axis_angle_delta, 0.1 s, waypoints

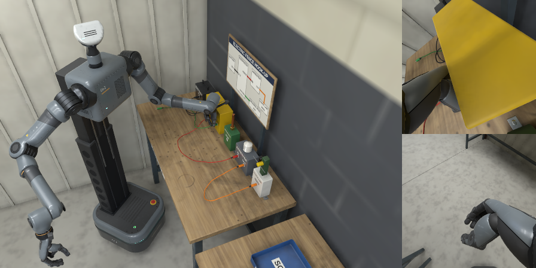R 310 -678 963, 47 33 -82, -30 -81 -50, 23, tips 17 27 123, 25 66 125, 6 67 124, -13 40 67. L 488 428 928, 29 -19 -94, 75 -56 35, 5, tips 15 -37 122, 25 -59 126, 6 -57 124, -13 -42 57. Base. Camera 1123 -968 2246, -34 65 -68, 89 46 -1

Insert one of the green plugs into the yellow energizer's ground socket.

right position: -0.1 -0.1 0.0; gripper: 2.4; thumb: 0.0 -0.1 0.0; index: 0.0 -0.1 0.0; middle: 0.0 0.0 0.0; ring: 0.0 0.1 0.0
left position: 0.1 -0.1 0.0; rotation: -0.17 -0.16 -0.97 0.3; gripper: 0.0; thumb: 0.1 0.0 0.0; index: 0.0 0.1 0.0; middle: 0.0 0.1 0.0; ring: 0.0 0.0 0.0
base: 0.0 0.0 0.0
